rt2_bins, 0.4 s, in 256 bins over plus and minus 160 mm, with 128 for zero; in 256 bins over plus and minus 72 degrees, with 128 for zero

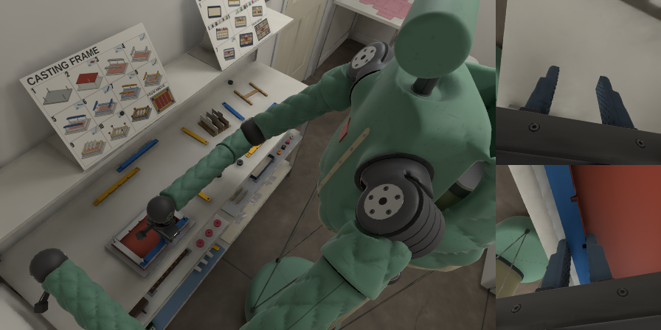R 644 104 870, 1 1 -100, 90 -43 1, 20. L 844 359 935, 0 0 -100, 96 -28 0, 46. Base. Camera 389 625 2027, 1 -63 -78, -98 -15 12

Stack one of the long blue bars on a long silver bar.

0 128 128 127 128 128 128 174 128 128 128 128 128 128 149 128 128 128
